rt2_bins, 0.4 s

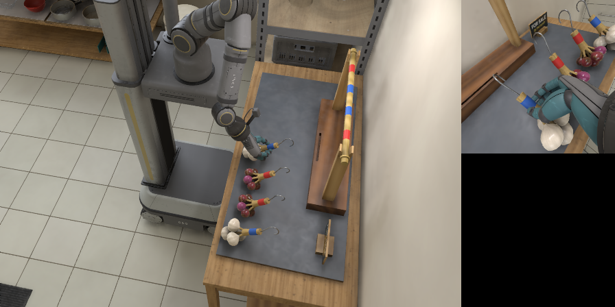R 370 -223 83, 52 58 -63, 33 -81 -48, 11, tips 13 27 104, 18 50 105, 3 52 105. Base. Camera 433 -1045 1219, -13 56 -82, 98 22 0

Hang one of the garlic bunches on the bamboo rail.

0 128 128 139 129 74 128 255 128 128 128 128 128 128 128 128 128 128 128 128
